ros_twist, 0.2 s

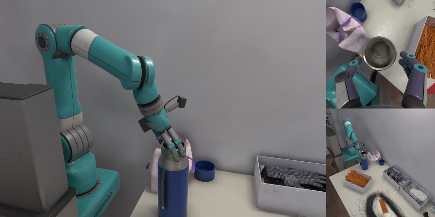R 52 -310 231, 27 -27 -93, -71 -71 0, 79, tips 0 -47 123, 10 46 124, -10 46 124. Camera -531 -458 566, 90 26 -35, 27 -96 0

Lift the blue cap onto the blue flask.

twist: {linear: {x: 0.063, y: -0.033, z: 0.120}, angular: {x: 0.06, y: 0.00, z: 0.00}}
gripper: {position: 0.092}
thumb: {thumb_x: 0.000, thumb_y: -0.005, thumb_z: 0.000}
index: {index_x: 0.000, index_y: 0.005, index_z: 0.000}
middle: {middle_x: 0.000, middle_y: 0.005, middle_z: 0.000}
